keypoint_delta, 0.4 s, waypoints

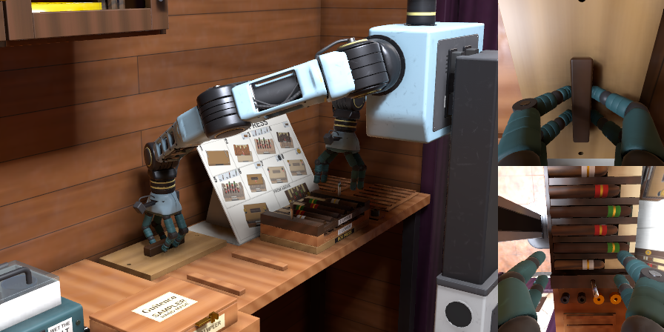R 233 496 1745, -11 98 -14, -79 0 61, 93, tips 19 -54 132, 19 55 131, -19 55 131, -19 -55 131. L -208 595 1554, 0 100 0, -80 0 61, 17, tips 19 17 128, 19 -16 128, -19 -16 128, -19 17 129. Base. Camera 617, 0 25 97, 100 1 0

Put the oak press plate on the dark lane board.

R507488523508504569544504499t500518500i500482500m500482500r500519500 L500500501512500489488500507t500478488i500535478m500534479r500464478 B500500500
